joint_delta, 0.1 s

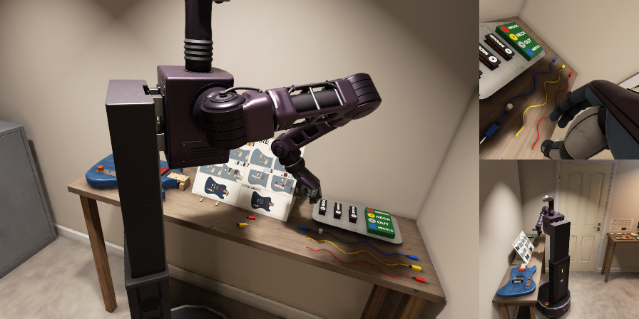R joints 102 5 -137 122 61 -81 165, 401 -52 169, 1 0 -100, 76 -65 0, 23, tips 12 21 104, 20 57 105, 5 58 105, -8 34 55, -18 33 50. Torso joints 840. Base. Camera -105 -647 657, 36 82 -44, 93 -37 7

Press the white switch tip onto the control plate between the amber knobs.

R500499500500500500500499t500500500i500500500m500500500r500500500l500500499
